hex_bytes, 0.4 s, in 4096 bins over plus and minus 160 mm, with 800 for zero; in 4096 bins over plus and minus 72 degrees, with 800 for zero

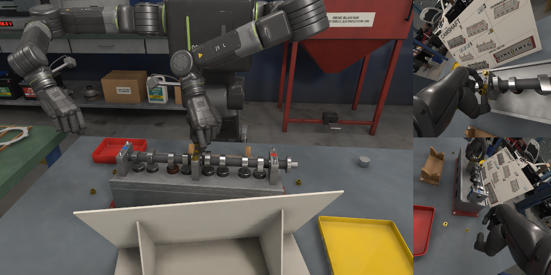R -379 400 724, 0 100 0, 80 0 -60, 12, tips 18 28 106, 18 66 108, 7 44 74, -10 40 66, -22 39 60. L -29 422 670, 0 100 0, -39 0 92, 11, tips 19 -28 106, 21 -62 109, 7 -45 63, -10 -43 56, -22 -41 51. Base. Camera 582, -1 50 86, 100 2 0

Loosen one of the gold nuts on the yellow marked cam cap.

800800800800800800DF780080080080080080080080080080080080080080080081C7F47FD7F6803D4CE787F97DF7FF7DE7E37F380080185F805819865802811838800800800
